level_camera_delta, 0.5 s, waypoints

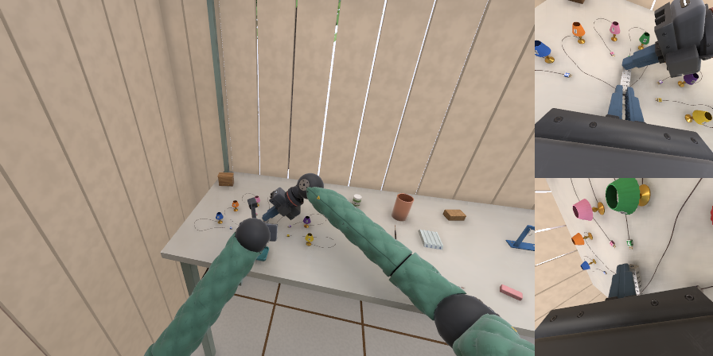R -5 611 717, -70 71 9, 70 71 -8, 0. L -18 590 634, 9 61 79, 99 0 -12, 7. Camera 638, 0 53 85, 100 0 0

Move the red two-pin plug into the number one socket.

R500509499499500498501 L500511499500500500493
